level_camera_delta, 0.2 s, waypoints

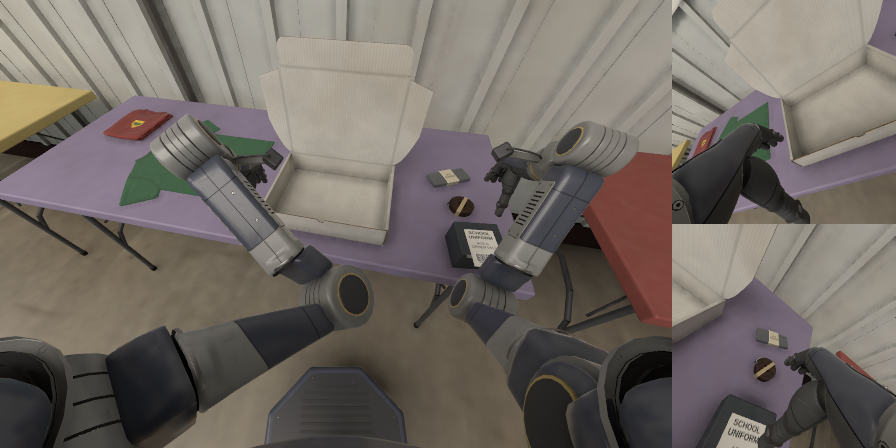R 388 423 420, 0 100 0, 20 0 98, 96, tips 15 -12 123, 21 106 124, 4 106 125, -13 107 122, -28 104 102. L -184 404 395, 0 100 0, 0 0 -100, 96, tips 15 12 123, 21 -106 124, 4 -106 125, -13 -107 122, -28 -104 102. Base. Camera 611, 0 79 61, 100 0 0

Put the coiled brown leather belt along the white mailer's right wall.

R505518526500500500492t500504501i500497501m500496500r500496500l500497501 L500500500500500500500
